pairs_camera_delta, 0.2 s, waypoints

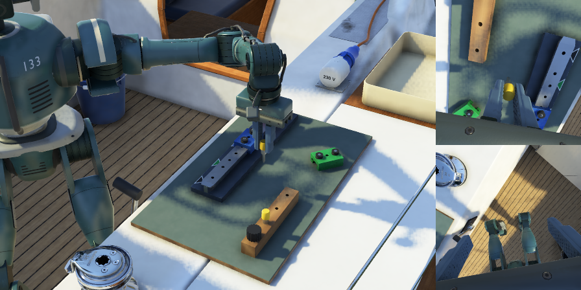R -445 -21 1090, 3 81 59, -96 19 -22, 110. L 100 0 1389, 4 81 58, -85 -28 44, 15. Base. Camera 956, -3 -81 -59

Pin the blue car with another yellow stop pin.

R: position x=+0 y=+0 z=+0 | L: position x=-13 y=-31 z=+47 rotation rx=+0.2 ry=-0.2 rz=+0.3 grip=-7
